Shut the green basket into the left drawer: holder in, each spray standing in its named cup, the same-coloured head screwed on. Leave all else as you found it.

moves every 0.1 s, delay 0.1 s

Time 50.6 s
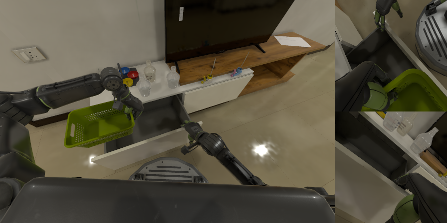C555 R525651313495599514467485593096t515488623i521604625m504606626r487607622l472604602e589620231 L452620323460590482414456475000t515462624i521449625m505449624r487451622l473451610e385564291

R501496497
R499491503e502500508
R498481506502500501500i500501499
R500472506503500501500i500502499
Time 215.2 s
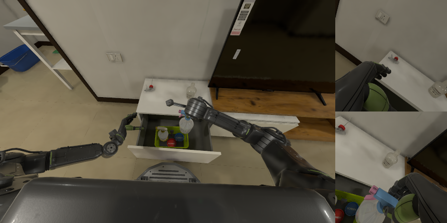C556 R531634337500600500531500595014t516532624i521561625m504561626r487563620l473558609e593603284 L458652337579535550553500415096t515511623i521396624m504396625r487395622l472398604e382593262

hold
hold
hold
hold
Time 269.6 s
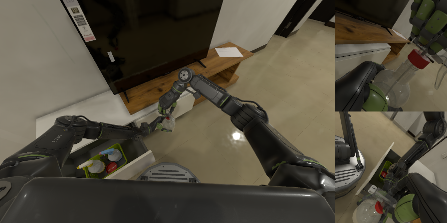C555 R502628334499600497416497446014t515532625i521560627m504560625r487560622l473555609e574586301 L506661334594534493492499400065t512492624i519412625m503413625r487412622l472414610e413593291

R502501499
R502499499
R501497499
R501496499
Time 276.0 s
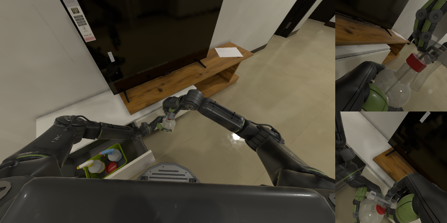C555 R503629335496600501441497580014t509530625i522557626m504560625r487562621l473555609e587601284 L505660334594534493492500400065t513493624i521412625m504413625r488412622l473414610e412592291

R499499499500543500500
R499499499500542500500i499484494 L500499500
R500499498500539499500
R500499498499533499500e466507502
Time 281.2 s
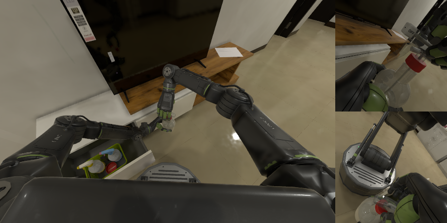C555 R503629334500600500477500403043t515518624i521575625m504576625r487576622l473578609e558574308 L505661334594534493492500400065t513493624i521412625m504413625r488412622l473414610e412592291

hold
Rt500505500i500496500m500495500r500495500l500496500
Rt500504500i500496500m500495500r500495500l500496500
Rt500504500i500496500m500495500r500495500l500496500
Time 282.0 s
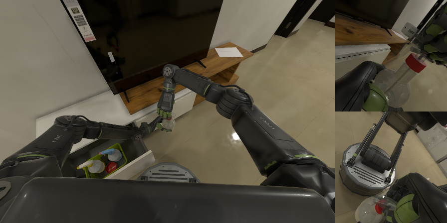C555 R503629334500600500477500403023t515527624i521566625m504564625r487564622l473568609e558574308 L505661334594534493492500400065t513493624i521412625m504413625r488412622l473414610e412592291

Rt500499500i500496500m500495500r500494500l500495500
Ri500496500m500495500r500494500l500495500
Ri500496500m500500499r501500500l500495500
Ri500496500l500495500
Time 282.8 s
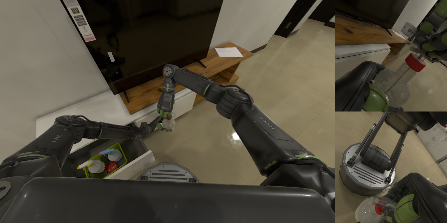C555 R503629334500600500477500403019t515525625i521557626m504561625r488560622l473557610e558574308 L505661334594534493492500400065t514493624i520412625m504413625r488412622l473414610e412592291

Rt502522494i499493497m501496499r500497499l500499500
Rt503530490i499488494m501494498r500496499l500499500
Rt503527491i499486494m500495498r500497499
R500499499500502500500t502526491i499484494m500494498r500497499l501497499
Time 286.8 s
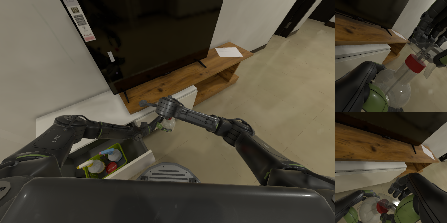C555 R502629335500600500523500597044t515517624i521576626m504575625r487575622l472576610e569600292 L505660334594534493492500400065t513493624i521412625m504413625r488412622l473414610e412592291

R500498499
R500497499
R501493500500499500500
R501489500500498500500
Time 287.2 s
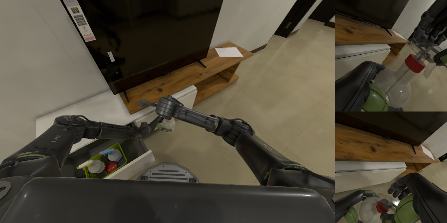C555 R502628335500600500522500597043t515518624i521576625m504575625r487576622l473578610e569599293 L505660334594534493492500400065t513493624i521412625m504413625r488412622l473414610e412592291

R501485499500491500500
R500484499500481500500
R500488499500469500500
R500493498500459500500
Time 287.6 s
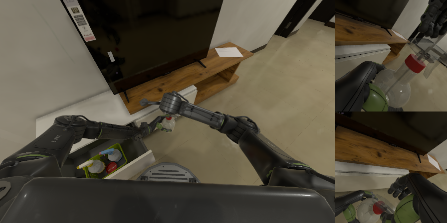C555 R502622335500600500502500600043t515518624i521576625m504575625r487576622l473578610e572597294 L505660334594534493492500400065t513493624i521412625m504413625r488412622l473414610e412592291

R500497498500453500500e540482497
R500498498500451501500
R501499498500450501500
R501500498499451501500
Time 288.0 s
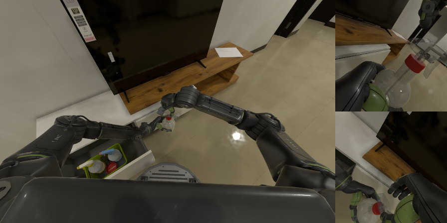C555 R502622334501600500437500577043t515518624i521576625m504575625r487576622l473578610e587590293 L505661334594534493492500400065t513493624i521412625m504413625r488412622l473414610e412592291

R501499498499453501500e514471510
R501499499500455501500e507465515
R501499500500456501500
R501499500500455501500
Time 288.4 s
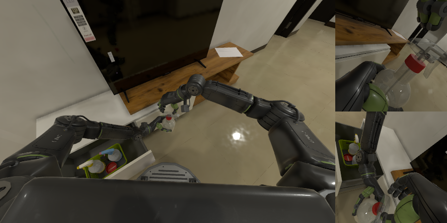C555 R502622334501600501402501518043t515518624i521576625m504575625r487576622l473578610e593578297 L505661334594534493492500400065t513493624i521412625m504413625r488412622l473414610e412592291

R501499499499453501500
R501498499500451500500
R501499499500449500500
R501499499500449500500
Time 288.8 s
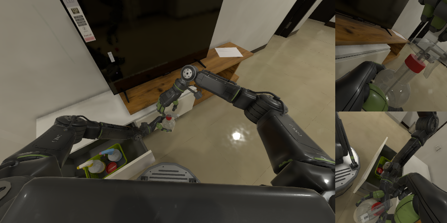C555 R503622334500600500419500441043t515518624i521576625m504575625r487576622l473578610e578575305 L505661334594534493492500400065t513493624i521412625m504413625r488412622l473414610e412592291

R501500500500451501500
R501505500500459500500e461489509
R501509499501469499500
R501512500501481500500
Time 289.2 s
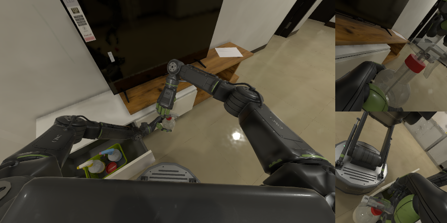C555 R503623334500600500464499407043t515518624i521576625m504575625r487576622l473578610e564572308 L505661334594534493492500400065t513493624i521412625m504413625r488412622l473414610e412592291

R501514500500490500500
R502512499
R501507499
R501503500501500500500
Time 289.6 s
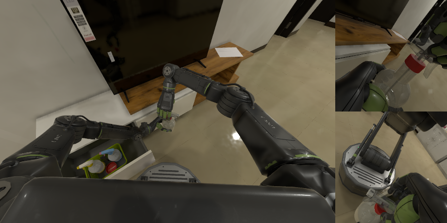C555 R503629334500600499477499403043t515518624i521576625m504575625r487576622l473578610e558572309 L505660334594534493492500400065t513493624i521412625m504413625r488412622l473414610e412592291

hold
R500499499
hold
Rt500506500i500495500m500495500r500495500l500497500 Lt503470496i500514500m500511499r500504500
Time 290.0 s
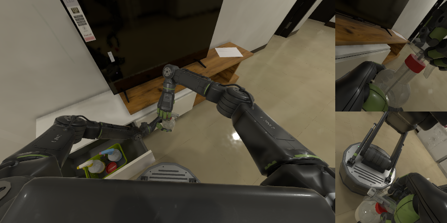C555 R503629334500600500477500403043t515518624i521576625m504575625r487576622l473578610e558573308 L505660334594534493492500400065t513493624i521412625m504413625r488412622l473414610e412592291

Lt504459492i500520499m501514498r500505500l500501500
Ri500495500m500495500r500495500 Lt504458491
Rt500504500i500495500m500495500r500495500l500497500 Li500521499m500515498r500505500
Rt500504500i500495500m500495500r500495500 Lt504458491m500515498l500501500
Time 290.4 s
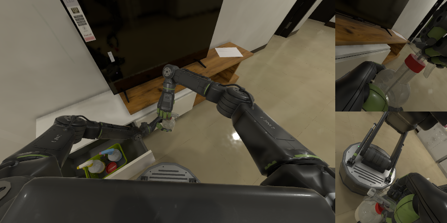C555 R503629334500600500477500403032t515524624i521570625m504570625r487570622l473575610e558573308 L505660334594534493492500400064t514492624i521413625m504413625r487412622l473414609e412592291

Ri500495500m500495500r500495500l500497500 Lt504458490i500521498
Rt500504500i500494500m500495500r500495500l500497500 Li500522498m501516498
Rt500499500i500494500m500495500r500495500l500496500
Ri500494500m500495500r500494500l500495500
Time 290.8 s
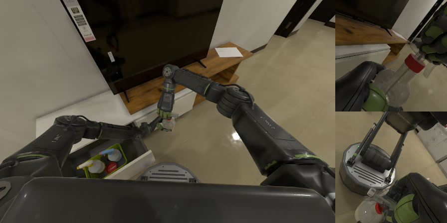C555 R503629334500600500477500403022t515527624i521563626m504564625r487564622l473571610e558573308 L505661334594534493492500400063t514492624i521413625m504414625r487412622l473415609e412592291

Ri500494500m500495500r500494500l500495500
Ri500494500m500495500r500494500l500494500
Rm500495500r500494500l500494500 Lt504457490l500502500
Ri500500499m500495500r500494500l500494499
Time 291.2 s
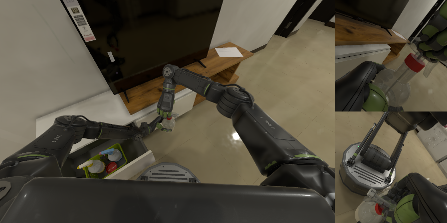C555 R503629334500600500477500403018t515525624i521557626m504558625r487557622l472565610e558573308 L505661334594534493492500400063t514491624i521413625m504414625r487413622l473415609e412592291

Rm500494500r500500499l500494499
Rt501515497i500492498m500498499r501497499l500490500
Rt503529491i499484495m501495496r501495498
Rt504540483i498479491m501491494r501495498
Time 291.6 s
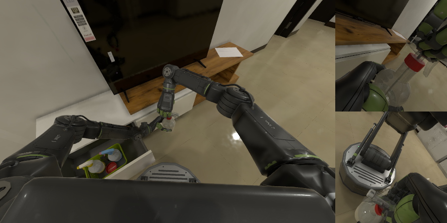C555 R503629334500600500477500403015t515526624i521555626m504556626r487555622l472554610e558573308 L505661334594534492492500400063t515491624i521413625m504414625r487413622l473415609e412592291

R501499499500505500500i498479490m501490494r501494497
R500499499500511500500t504539484i497478490m501489495r501493497l500498500
R500499499500521500500r501493497
R500500499500531500500r501494497
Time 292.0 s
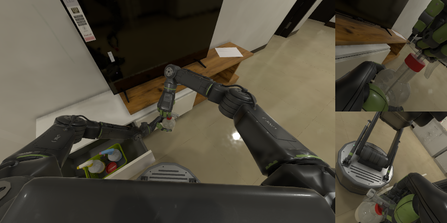C555 R503629334500600500466500406014t515527624i522555626m505556625r488555622l472551610e560573308 L506660334594534492492500400063t515491624i521413625m504414625r487413622l473415609e412592291

R500500499500540500500e539509491
R500500499501547500500
R500500499501550500500
R500500499500551501500
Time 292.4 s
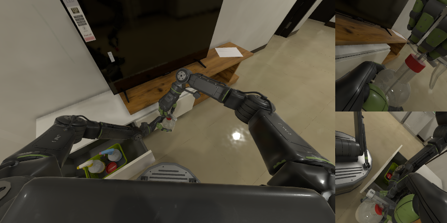C555 R503629334501600500417501444014t515527624i522555626m505555625r488555622l472550610e575577304 L506661334594534492492500400063t514491624i521413625m504414625r487413622l473415609e412592291

R500500499500549501500e537503483
R499500499500547500500
R499500499500546500500e517517482
R499500498501547500500e503539475
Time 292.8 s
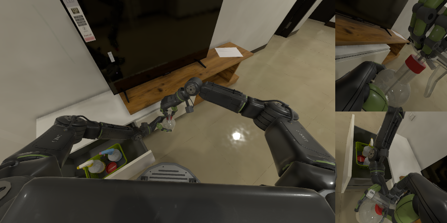C555 R502629334501600500401501513014t515527624i522555626m505555625r488556622l472550610e591579298 L505661334594534493492501400063t513491624i521413625m504414626r488412622l473415609e412592291

R500499499501546500500t505539483i497477489r500495498e494539478
R500499500501543500500
R499499500500535500500
R499499500500524500500t508539483i498479490m499488494r501491497
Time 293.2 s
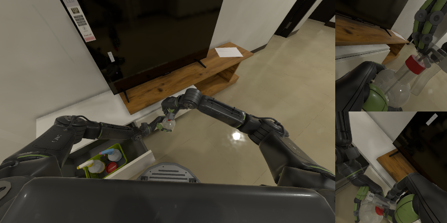C555 R502629335499600500428499570014t512526624i522553625m506556626r487559623l472550610e590593290 L505660334594534493492501400063t512492624i522414625m505414626r488412622l473414609e412592291

R500499499500513499500t511540483i498481491r501490496
R500499499500506499500
Rt514541482i499482491m501488494r501488495
hold
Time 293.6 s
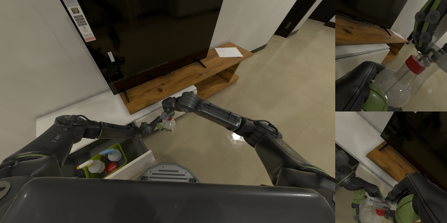C555 R502629335500600501440499580014t509525624i520552625m503556626r487561623l472550610e587596289 L506660334594534492491500400063t512492624i522414625m505414626r488412622l473414609e412592291

Rt515541482r501489496
hold
hold
Rt515541482
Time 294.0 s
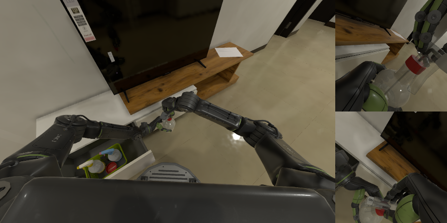C555 R502629335500600501440500580014t510525624i523551625m504556626r487560623l472550610e587596289 L505660334594534492491500400063t512492624i522414625m505414626r488412622l473414609e412592291

hold
Rt516541482
hold
R500499499500503500500
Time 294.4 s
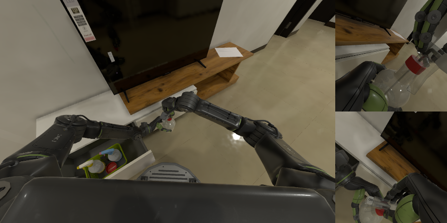C555 R502629335500600501440500580014t511525624i523551625m504556626r487560623l472550610e587596289 L505660334594534492491501400063t512492624i522414625m505414626r488412622l473414609e412592291

R500499499500505500500t517542482
R501499499499509500500
R501499499499513500500
R500499499500515500500
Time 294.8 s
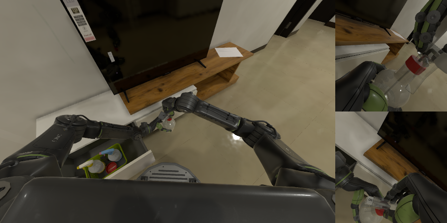C555 R502629335500600500446500584014t511525624i523551625m505556626r487560623l472550610e586597289 L505660334594534491491500400063t511492624i522414625m505414626r488412622l473414609e412592291

R500499499500515500500t518542481
R500499500500513500500
R500499500500510500500t520543480r501488495
R501499499500507500500
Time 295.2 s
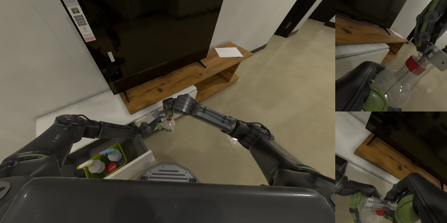C555 R502629335500600501461499592014t510525624i523550625m505556626r487561623l472550610e583599288 L505660334593534491490500400063t510492624i522414625m505414626r488412622l473414609e413592292

hold
hold
R500499499499503500500
R500499499499501500500t520539483i497485492m500489494r501490496 Lt507460493i499519499m500514498r500504500l500502501
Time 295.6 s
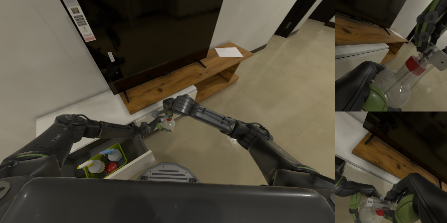C555 R502629335500600501463499593014t510525624i523550625m505556626r487561623l472550610e582600288 L505660334593534491490500401063t510492624i522414625m505414626r488412622l473414609e413592292

R500499499500497500500t520536485i497486493m500490495r501491496 Lt506480501i499505502m499503500r500496501l500498500
R501499499500490500500t519534487i498487494 Lt505506503i499492502m499488500r500488500l499488496
R501499499500481500500t518533488i499488495m500491496r500492497 Lt506515501i499483499m499484500r500488499l498487496
R500498499500477500500t514531489i498486494r500496498 Lt506519498i499485498m500483499r500488499l499487495
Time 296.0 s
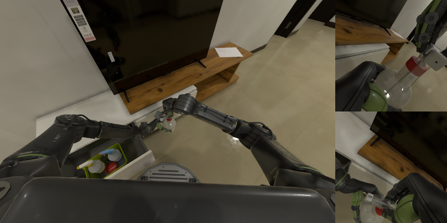C555 R502630335500600500451500587014t518526625i523554626m504555625r488556620l472550610e584599288 L505660334594534491491500400075t511497626i521407627m504407626r488404622l472407607e413592292

R499498499500477501500t505527491i496479491m500495498r500501501 Lt504516496m500491499
R499498498500482501500t499524492m500498499 Lt503510496i500497499m500497499
R500498499500490500500t496522493i501478491 L497500499i501500500
R500498499500496500500t493521493i503479491 L491499500t501502499
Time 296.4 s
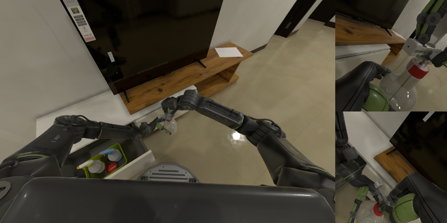C555 R502630334500600501426500568009t527530624i516557626m504551623r488555621l472550610e589594289 L505660334594534493492500400096t517516621i521397625m504395625r488395622l472397603e412592291

Rt492521493m500500501 L483499501t500499501i500499500
Rt492521493 L474499502t498496502
Rt492521493 L465499502500499500500t498494502
R502499500 L460497502500496500500e479488493
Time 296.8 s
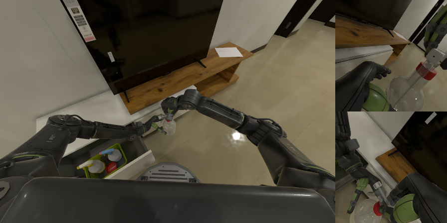C555 R502630334500600501426500567012t521528625i516557626m504553625r488555621l472550610e589594289 L494660335594534493493500400096t516513623i521396625m504395625r488395622l472397603e406589290

R503499499500501500500 L458493499500491500500e474489487
R506498499500504500500t496522493m500495497 L458489497500485500500
R510498499500508500500 L458484494500479500500
R514497499500512500500 L459482492501475500500
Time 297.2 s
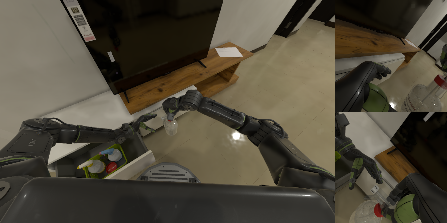C555 R504629334500600500430500572014t516527625i517556626m503554625r488555621l472550610e591595288 L475656335593534514515500401096t515510623i521396625m504395625r488395622l472397603e393585279

R519498499500516500500t499524492m501496498e510501493 L460481492501472500500e475494470
R522498499500517500500 L466483493500475500500
R522499499500517500500 L473486495500480500500
R522499499500518500500 L482490497500486500500
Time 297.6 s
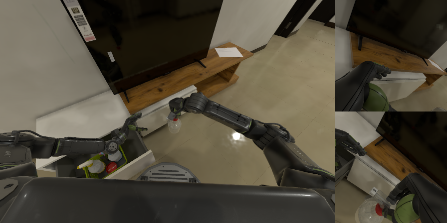C555 R508630336500600500448500585014t515527625i517556626m504555626r488555621l472550610e590596287 L456650336584535543545500411096t515510623i521396625m504395625r488395622l472397603e380584274

R522498499500518500500 L491494498500493500500
R523498499500518500500 L497498499500497500500
R522498499500518500500t500524492
R521498499500517499500
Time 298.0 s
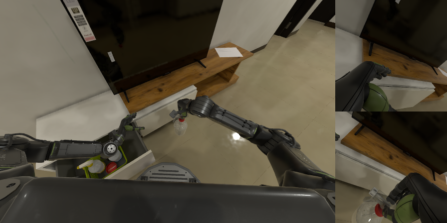C555 R522629334500600500472499596014t514527625i517556626m504556626r488556621l472550610e598597281 L457648333578535552556500417096t515510623i521396625m504395625r488395622l472397603e384582267

R519499499499515499500
R515499499500512500500
R510498499500508500500
R506498499500505500500
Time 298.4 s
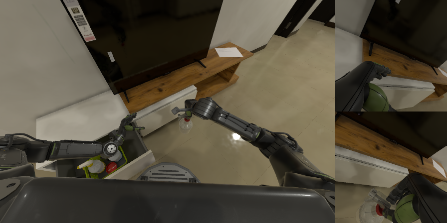C555 R529629334500600500494500600014t513527625i517556626m504556626r488556621l472550610e600598278 L457648333578535552556500417096t515510623i521396625m504395625r488395622l472397603e384582267

hold
hold
R500499500
hold
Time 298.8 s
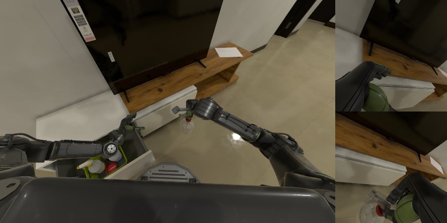C555 R530629334500600500496500600014t513527625i517555626m504556626r488556621l472550610e600599278 L457648333578535552556500417096t515510623i521396625m504395625r488395622l472397603e384582267

B499501502
B497507511
B493516524
B489525539
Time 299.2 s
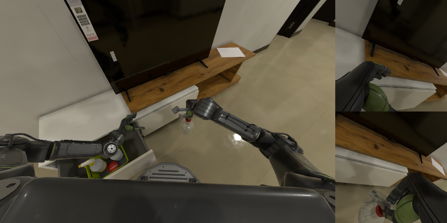C555 R523630336499600500496500600014t513527625i517555626m504556626r488556621l472550610e593599279 L450649335578535552555500417096t515510623i521396625m504395625r488395622l472397603e377583271

B485533551
B482539560
B480543567
B478545572
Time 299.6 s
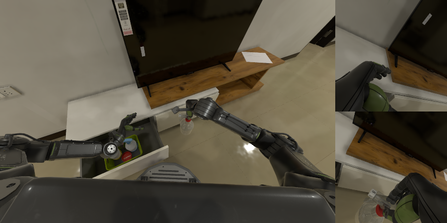C556 R525631334500600500495500600014t513527625i517555626m504556626r488556621l472550610e599600277 L452650333578535553556500417096t515510623i521396625m504395625r488395622l472397603e383584271

B478545573
B479544571
B480541565
B483536557
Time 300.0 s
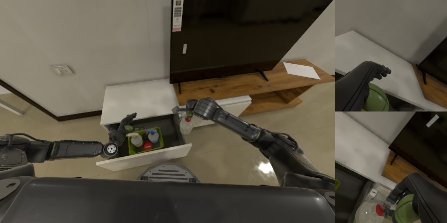C556 R518633332500600500492500600014t513527625i517555626m504556626r488556621l472550610e590603278 L445652328576535555559500419096t515510623i521396625m504395625r488395622l472397603e375586260

R501498499500500500500 B486529547
R502499500 B490521535
B494513521
hold
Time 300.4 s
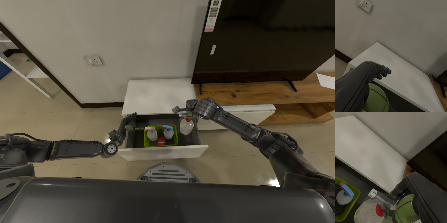C556 R528631336500600500495500600014t513527625i517555626m504556626r488556621l472550610e598600281 L455650335578534553556500417096t515510623i521396625m504395625r488395622l472397603e382584269

Rt503524492r499499500
hold
hold
hold
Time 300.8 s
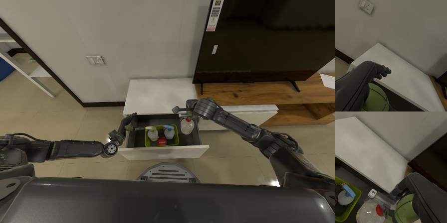C556 R530631336500600500496500600014t513526624i517555626m504556626r487556621l472550610e599600280 L457650336578535552555500416096t515510623i521396625m504395625r488395622l472397603e383584271

hold
hold
hold
hold
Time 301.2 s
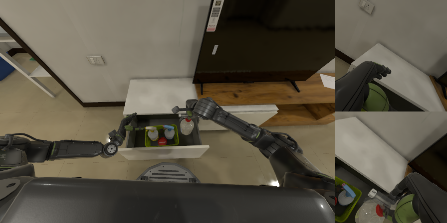C556 R530631337500600500496500600014t513526624i517555626m504556626r487556621l472550610e599600280 L457650336578535552555500416096t515510623i521396625m504395625r488395622l472397603e383584271

hold
hold
hold
hold
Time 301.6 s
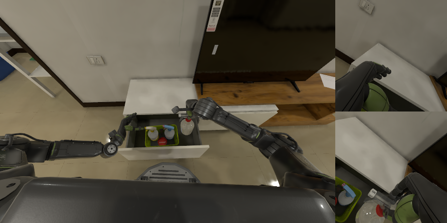C556 R530631337500600500496500600014t513527624i517555626m504556626r487556621l472550610e599600280 L457650336578535552555500417096t515510623i521396625m504395625r488395622l472397603e383584271

hold
hold
hold
hold
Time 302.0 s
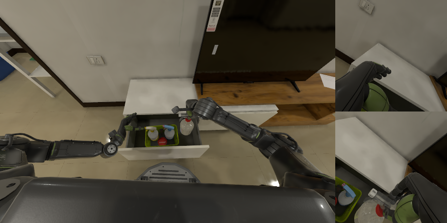C556 R530631337500600500496500600014t513526624i517555626m504556626r487556621l472550610e599600280 L457650336578535552555500417096t515510623i521396625m504395625r488395622l472397603e383584271

Rt504524493i503482493m500494497
hold
hold
Ri499486494
